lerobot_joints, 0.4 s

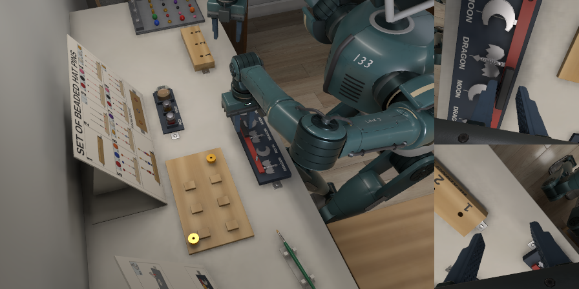R joints 130 74 -110 122 -71 100 -15, 347 -315 132, 1 0 -100, -89 46 -1, 60. L joints 107 14 -102 103 -75 79 -1, 386 -10 50, 0 0 -100, 100 6 0, 26. Torso joints 246. Base. Camera 612 661 843, -14 -61 -78, -97 25 -3
{"right_j1.pos": 129.6, "right_j2.pos": 73.8, "right_j3.pos": -109.9, "right_j4.pos": 122.3, "right_j5.pos": -71.5, "right_j6.pos": 99.6, "right_j7.pos": -14.7, "right_grip.pos": 55, "left_j1.pos": 107.3, "left_j2.pos": 13.9, "left_j3.pos": -101.6, "left_j4.pos": 102.6, "left_j5.pos": -75.2, "left_j6.pos": 79.3, "left_j7.pos": -0.7, "left_grip.pos": 24, "t1.pos": 246.1, "forward.pos": 0.0, "left.pos": 0.0, "turn_left.pos": 0.0}

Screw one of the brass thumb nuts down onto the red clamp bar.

{"right_j1.pos": 129.6, "right_j2.pos": 73.8, "right_j3.pos": -110.0, "right_j4.pos": 122.4, "right_j5.pos": -71.6, "right_j6.pos": 99.5, "right_j7.pos": -14.7, "right_grip.pos": 55, "left_j1.pos": 111.7, "left_j2.pos": 16.3, "left_j3.pos": -103.8, "left_j4.pos": 96.4, "left_j5.pos": -70.3, "left_j6.pos": 80.6, "left_j7.pos": 23.5, "left_grip.pos": 29, "t1.pos": 246.9, "forward.pos": 0.0, "left.pos": -0.1, "turn_left.pos": 0.0}
